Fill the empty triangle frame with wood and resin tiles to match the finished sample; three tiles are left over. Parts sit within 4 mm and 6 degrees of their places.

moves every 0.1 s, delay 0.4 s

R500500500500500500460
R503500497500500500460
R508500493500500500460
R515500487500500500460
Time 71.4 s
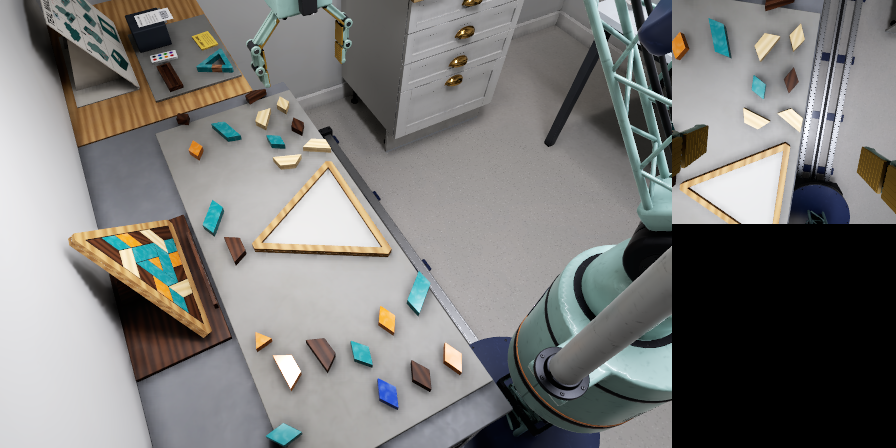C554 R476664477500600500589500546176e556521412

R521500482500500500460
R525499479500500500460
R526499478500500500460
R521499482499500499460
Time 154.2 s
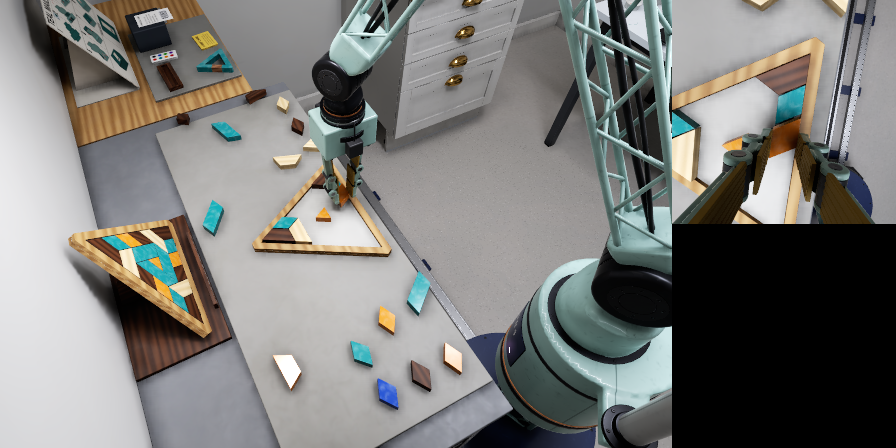C554 R498713429500600500589500546032e555531394

R500505500
R500504501
R500502502
hold
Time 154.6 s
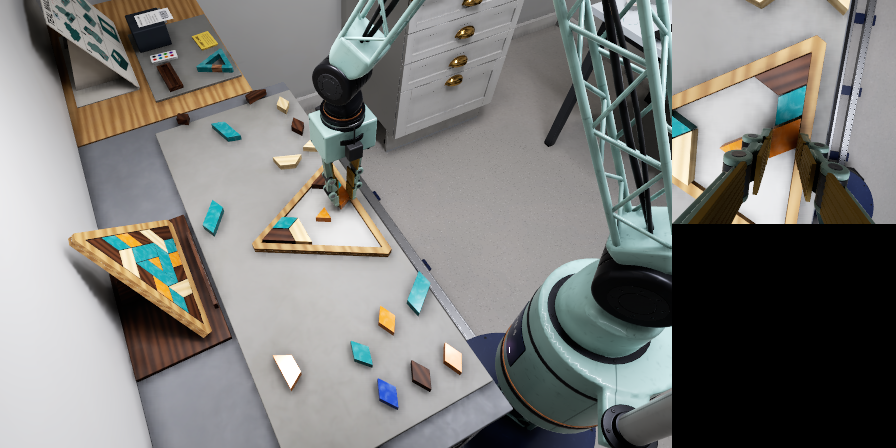C554 R498715429500600500589500546032e554532394

R500500501500500500510
R500500500500500500507
hold
hold
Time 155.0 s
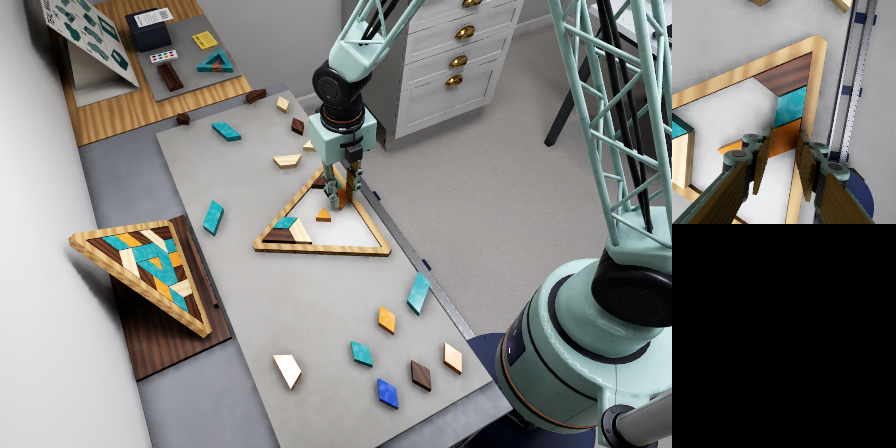C554 R498716430500600500589500546032e553533395

hold
hold
hold
hold
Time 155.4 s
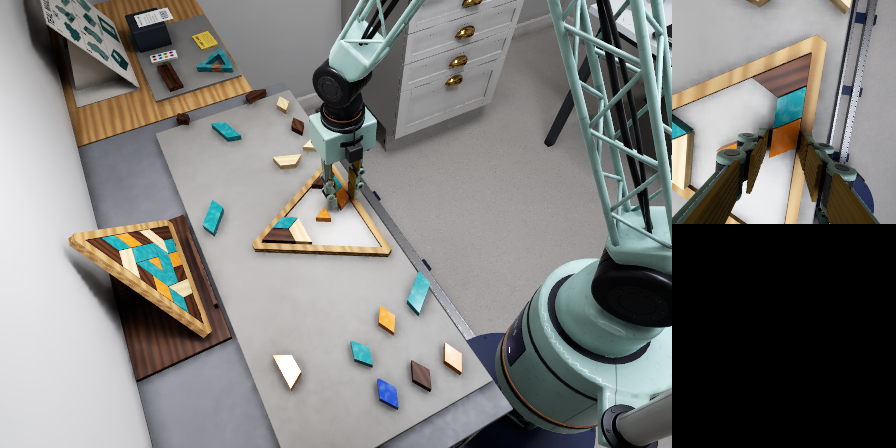C554 R498716430500600500589500546040e553533395

R500494500
R500487502500500500511
R496480510500497500500
R491479520500494500500
R486483531500493500500
R482487540500492500500
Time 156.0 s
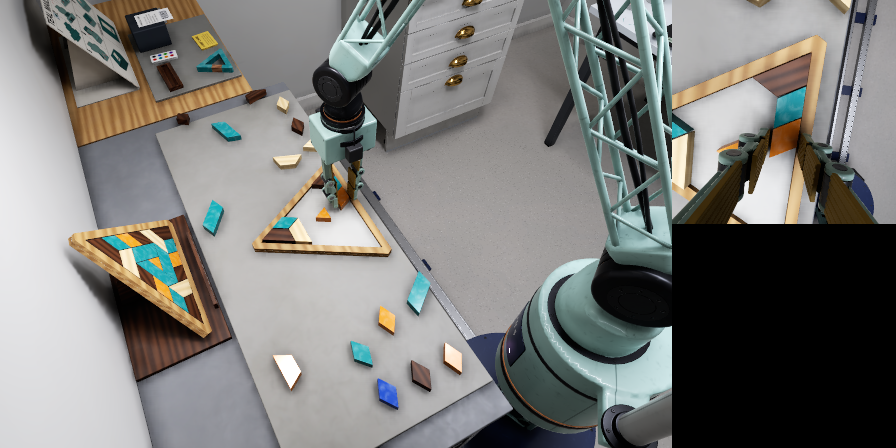C554 R498715430500600500589500546039e555532394

R479492545500492500500
R480494545501493500500
R480497545501493500500
R480498545501493500500
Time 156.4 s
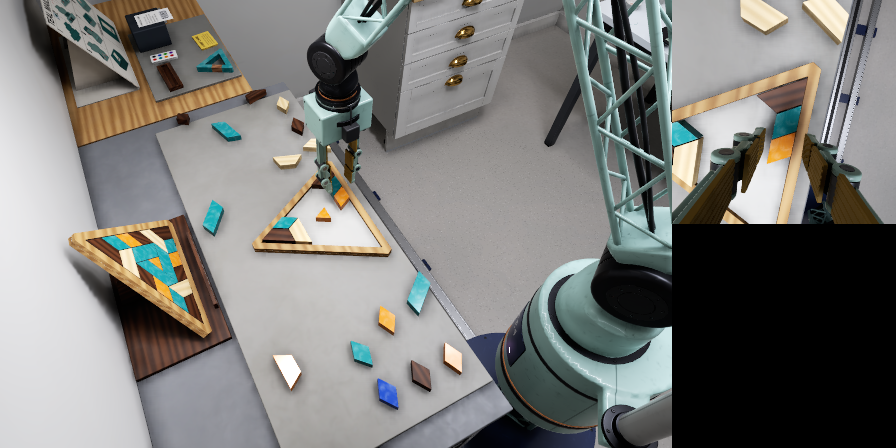C554 R495707437499600500585500552050e557531396

R480500546501492501500
R480501545502492501500
R480502545502493501500
R480504545502493501500
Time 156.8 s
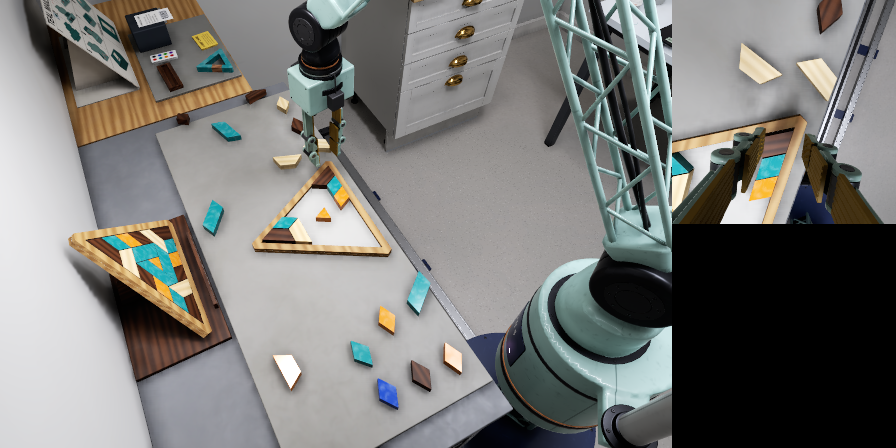C554 R486704456500600499579500562050e553537406

R481506545502493501500
R481508543502493501500
R483511537502493501500
R487513530502493501500
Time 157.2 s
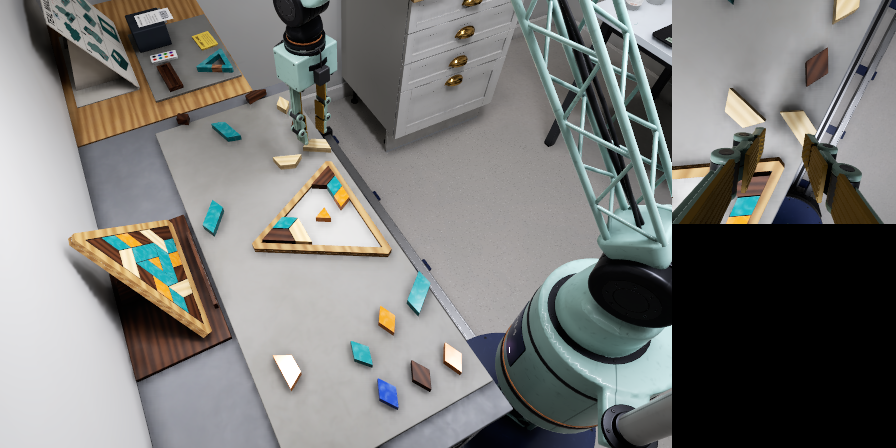C554 R476704477501600498570501571050e546548419

R492513517502494501500
R497511507502495501500
hold
R500502500
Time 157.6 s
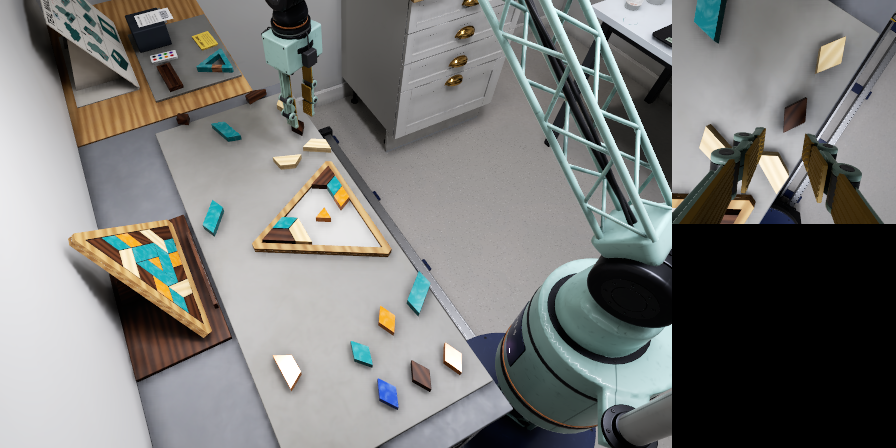C554 R469707495501600498562501578050e540559430

hold
hold
R501507499
R501515499
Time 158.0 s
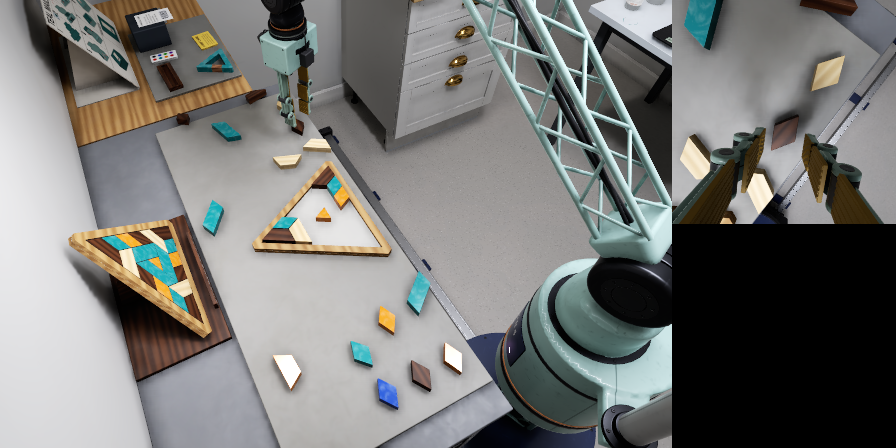C554 R467711498501600499557500582050e538561431

R501518499
R501514499
R500508500
R500504500
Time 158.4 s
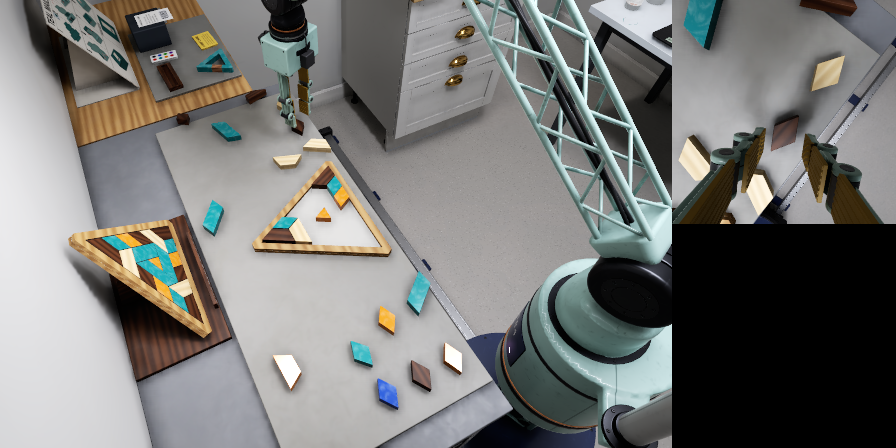C554 R467713497500600500558500582050e538562432

hold
R500500500500500501472
hold
hold
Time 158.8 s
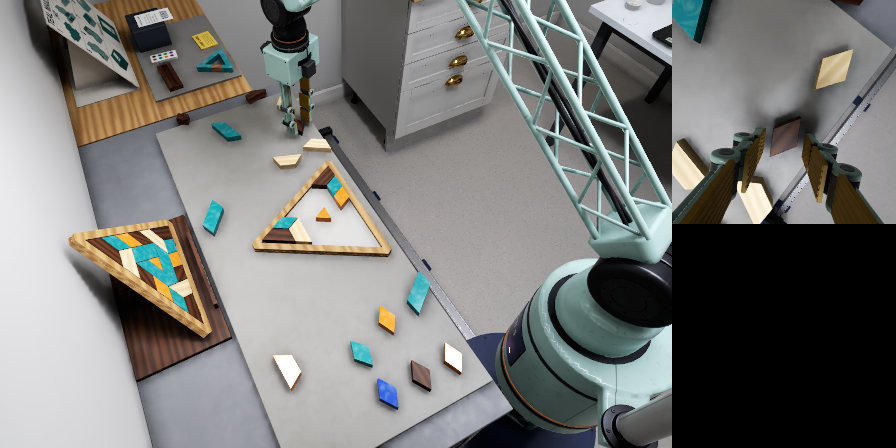C554 R468718497500600500558500582050e537563433

R500500500
hold
hold
hold
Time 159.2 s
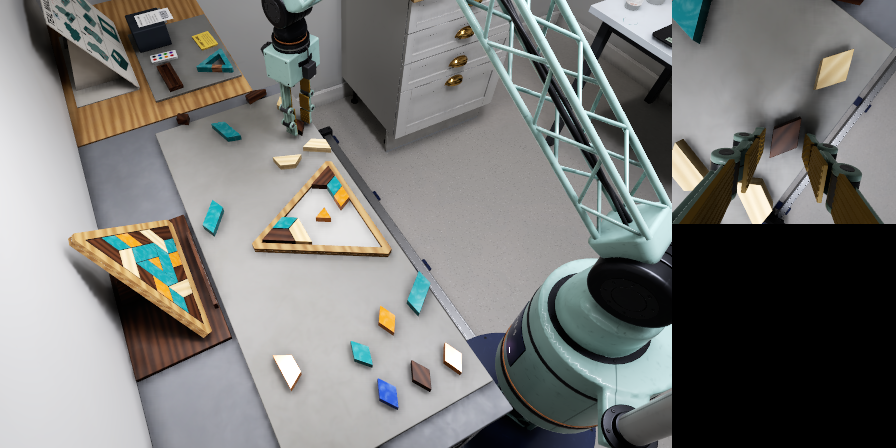C554 R468718497500600500558501582043e537563433

hold
R500494500
R501487499500501500500
R504480491500503500500
R508479480500505499500
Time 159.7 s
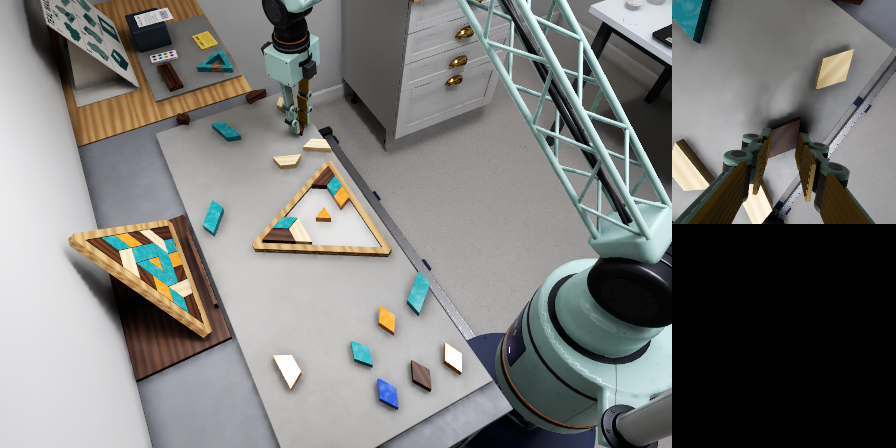C554 R468718497500600500558501582032e537563433

R514481469500506499500
R518485461500507499500
R519490457499507499500
R520493456498506499500
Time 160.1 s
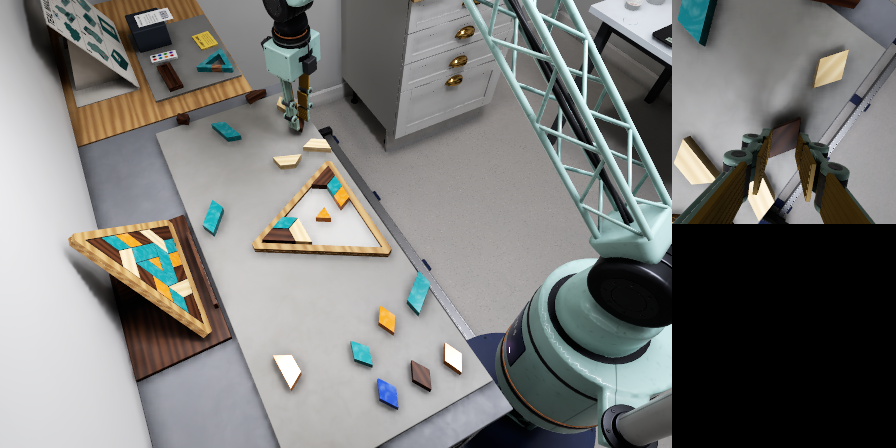C554 R469713495499600500560501580032e540557428

R520495456498506499500
R520495456498507499500
R519496457498507499500
R520498457498506499500
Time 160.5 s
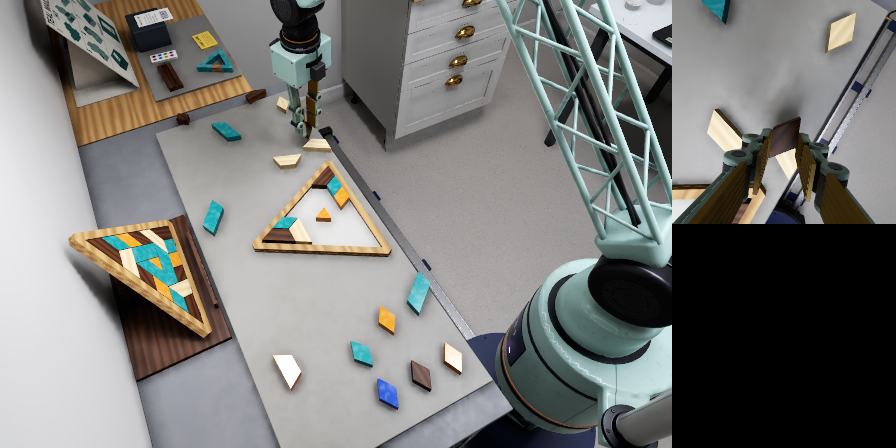C554 R476707478499600502568500573032e547545416

R520499456498506499500
R519500456498506499500
R519501456498507499500
R520501456498507499500
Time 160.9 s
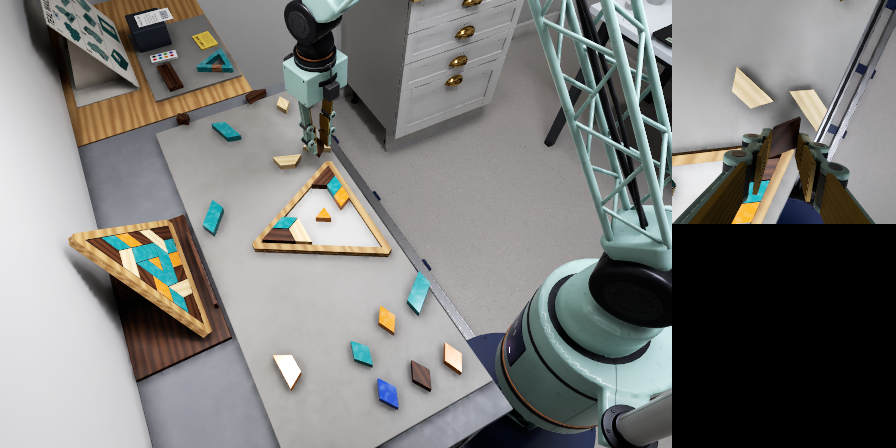C554 R484705462498600502574500567032e552538408

R520503456498506499500
R519505458498506499500
R516508463497506499500
R513508470497506499500
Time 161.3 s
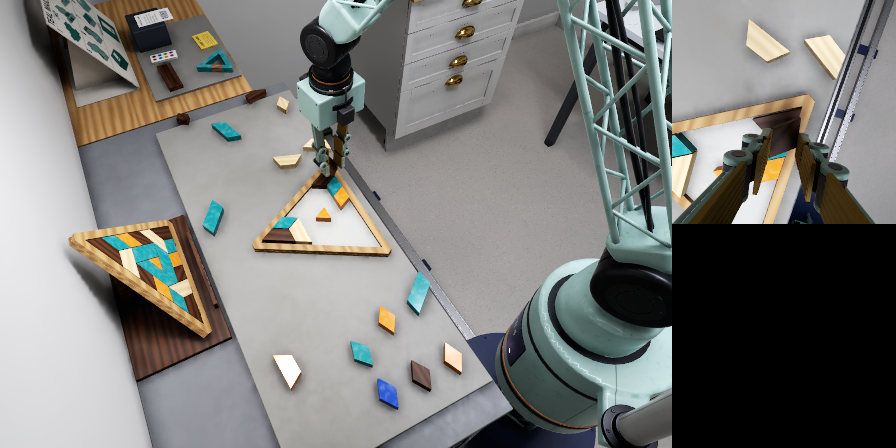C554 R494705440498600502581500558032e559530394

R508510483498505499500
R503509493498504499500
R500506499
hold
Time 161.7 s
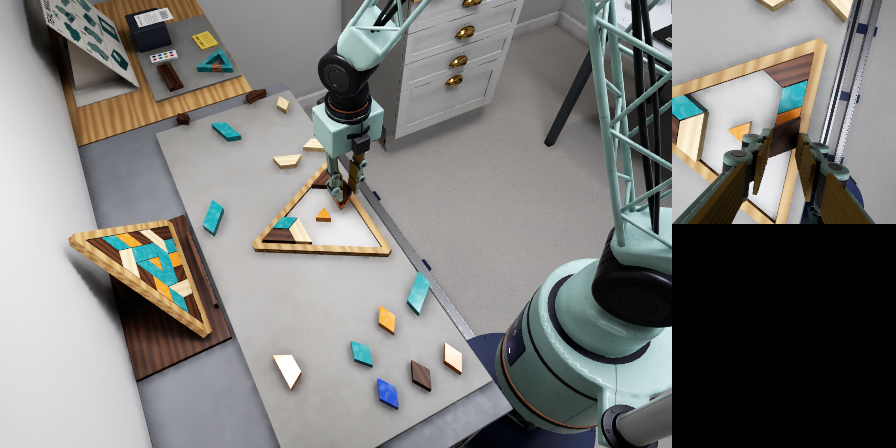C554 R502707423499600502586500551032e561526387

R500500500500500501500
hold
hold
hold
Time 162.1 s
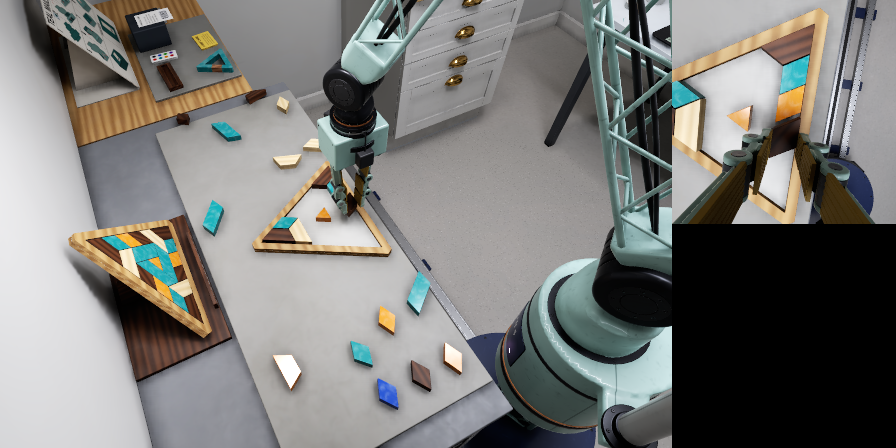C554 R503711420500600499589500546032e559527388

R500502501
R500504501
R500506501
R500505500
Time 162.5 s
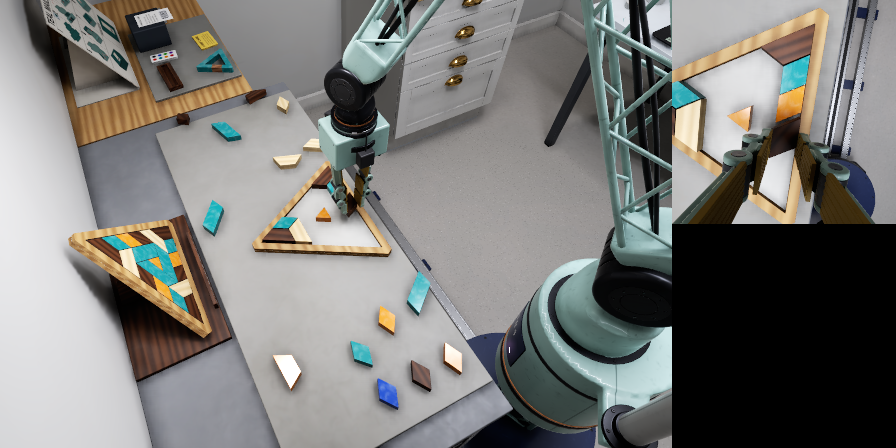C554 R503710420499600500589501546032e560527388

R500505500501500500500
R500505500
R500505500
R500505500
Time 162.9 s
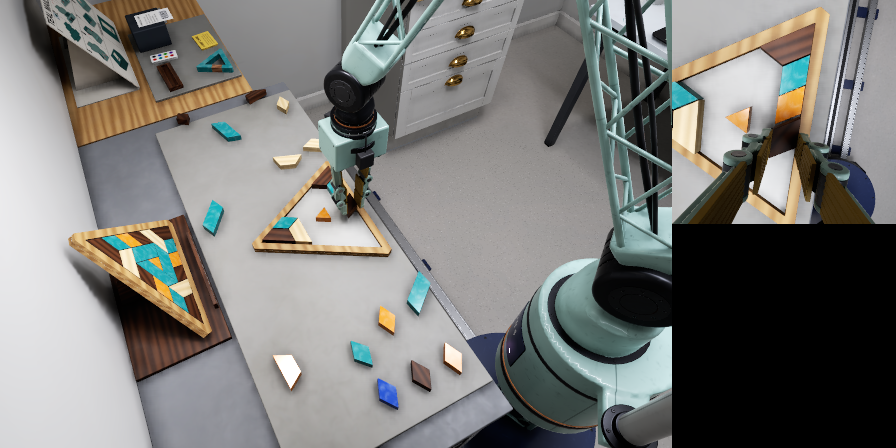C554 R503712420499600500589501546032e559528389

R500505500
R500505500
R500503500
R500502501
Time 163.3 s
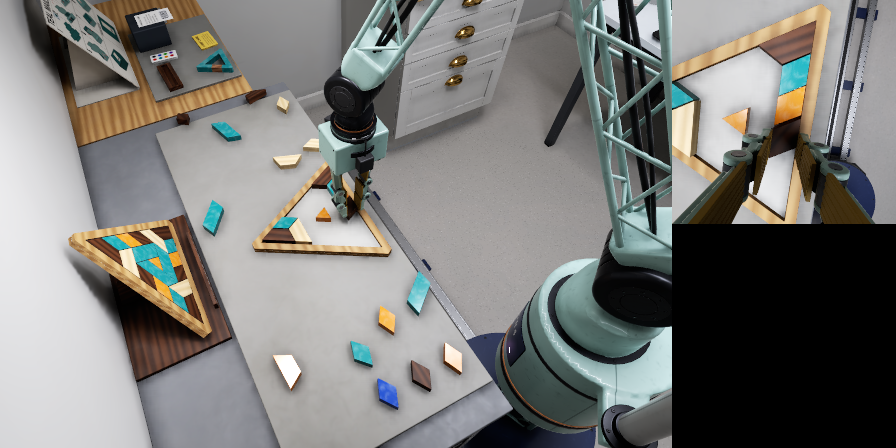C554 R503715420499600500589501546032e557529389

hold
R500500501500500500510
R500500501500500500507
R500500500
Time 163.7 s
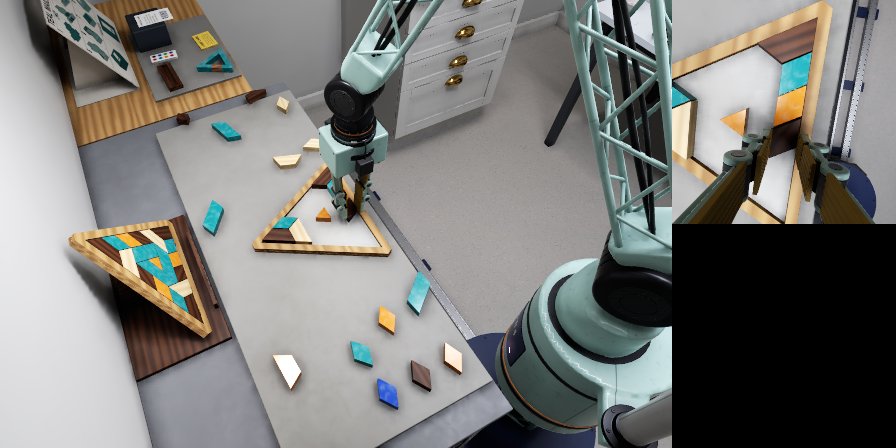C554 R503716420499600500589501546032e556530390

hold
hold
hold
R500494500
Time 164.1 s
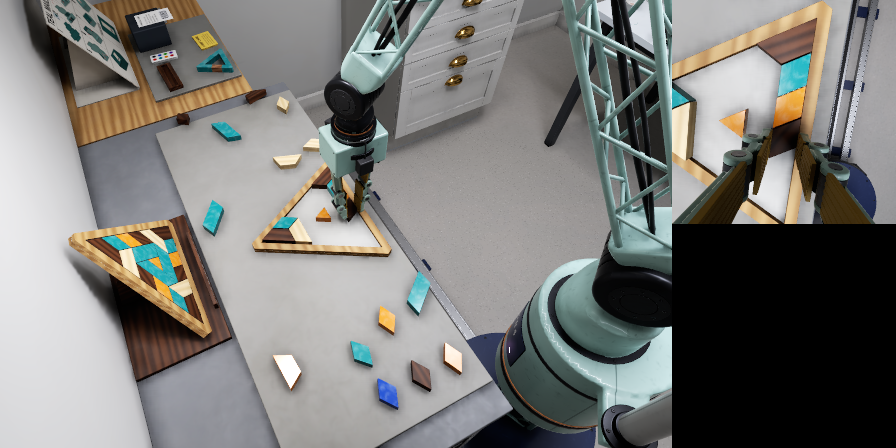C554 R503716421499600500589501546037e555530391

R499487502500499500511
R497480510500493500500
R493479520500486500500
R488481531500482499500
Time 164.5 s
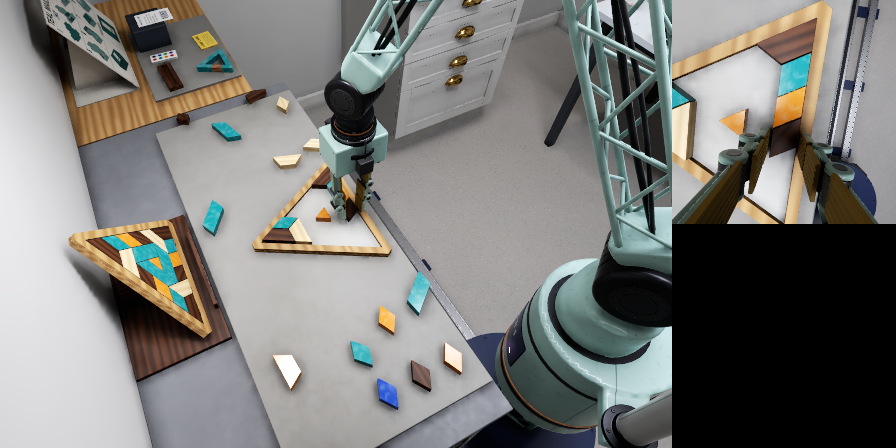C554 R503716421499600500589501546039e556530390

R485486540500482499500
R483492545500482499500
R484495546501482500500
R483498545501483500500
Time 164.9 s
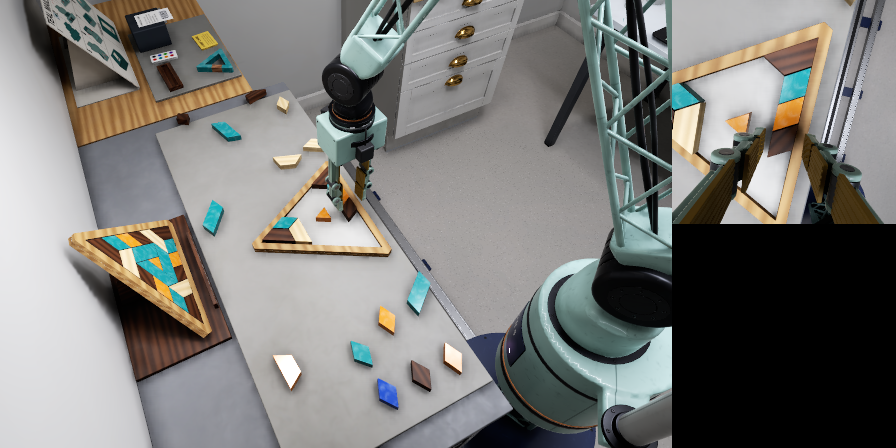C554 R501708426499600500581501558050e560528391

R483499545501483500500
R483500546502482501500
R483502545502482501500
R484505545502482501500
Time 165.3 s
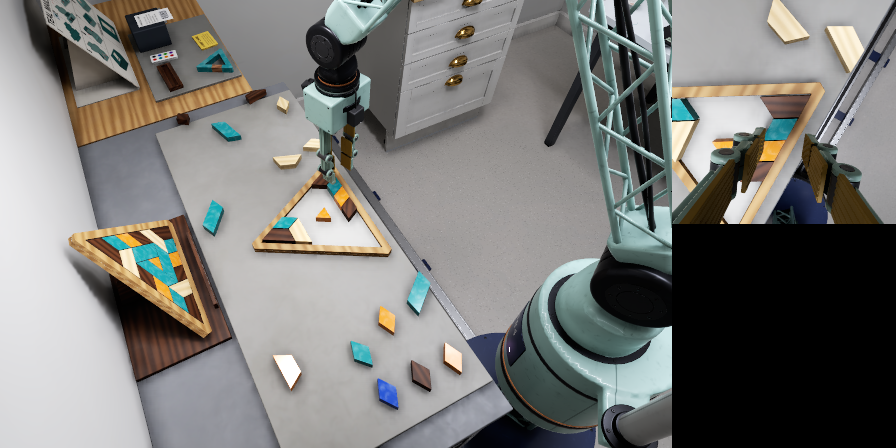C554 R495704443500600499565501576050e558531398

R484508544502483501500
R486510538502483501500
R489513530502483501500
R494514517502486501500
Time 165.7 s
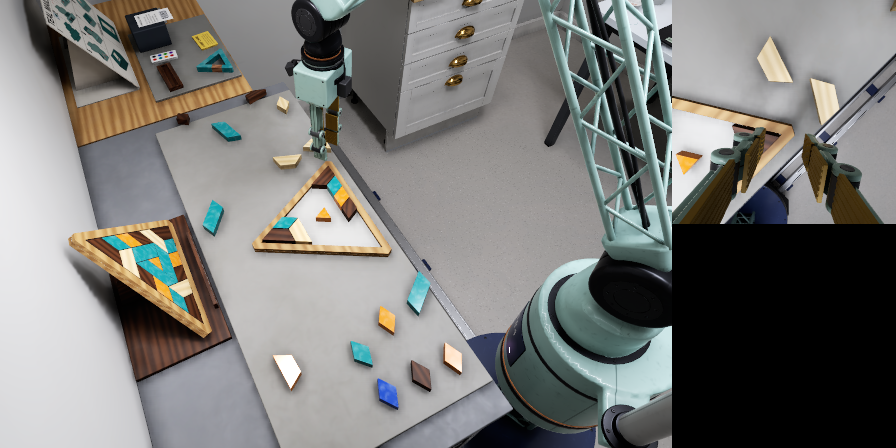C554 R486704464500600498539502592050e552540412

R498511507502490501500
R499506501502495501500
hold
hold
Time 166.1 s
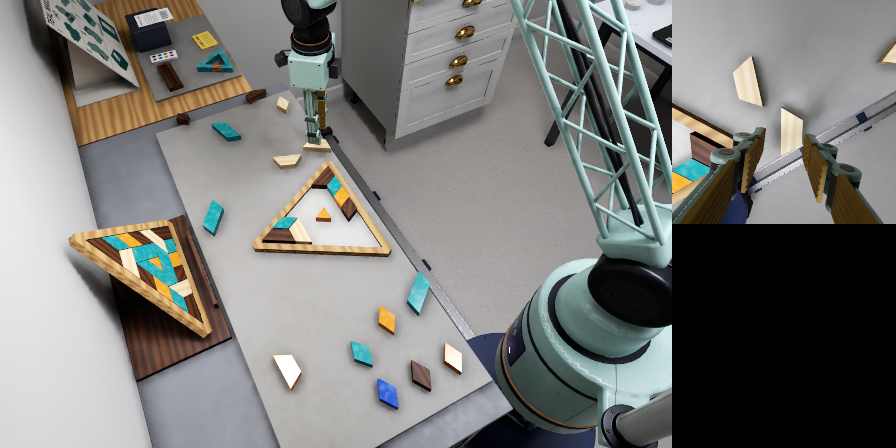C554 R481709479501600498515502599050e547548421

R501507499501500500500
R502515499
R501518499
R500513499
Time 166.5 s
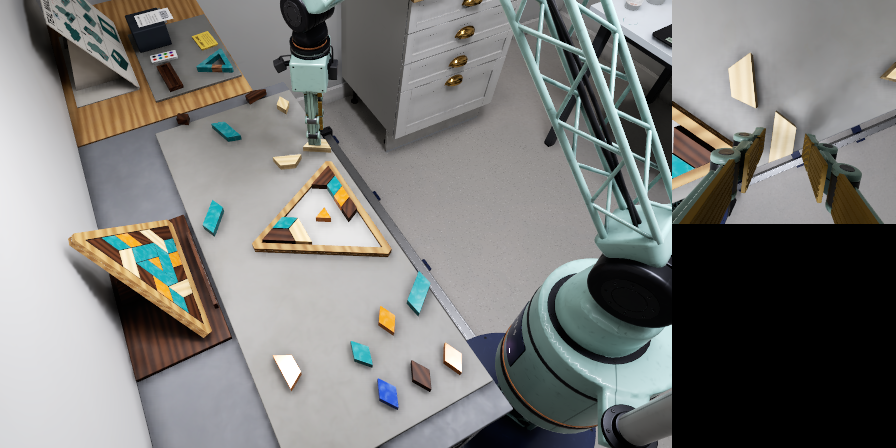C554 R480711480500600499508501600050e547548421

R500508499
R500505500
hold
R500501500
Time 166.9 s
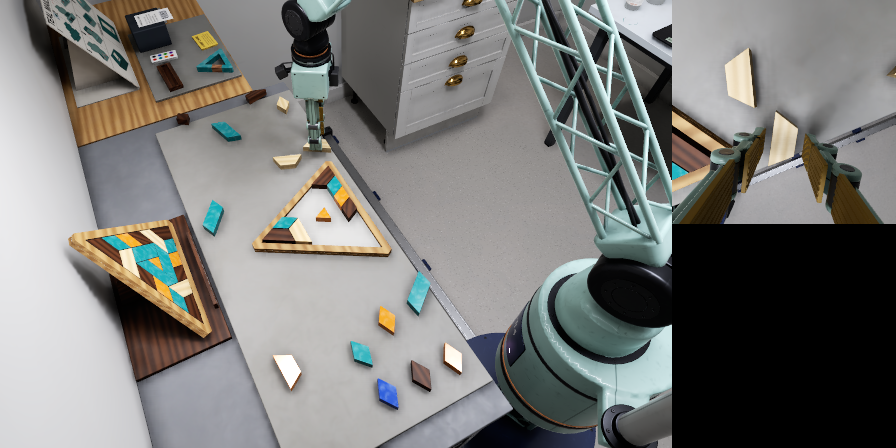C554 R481716480500600500508500600050e545550422

R501500500500500500472
hold
hold
hold
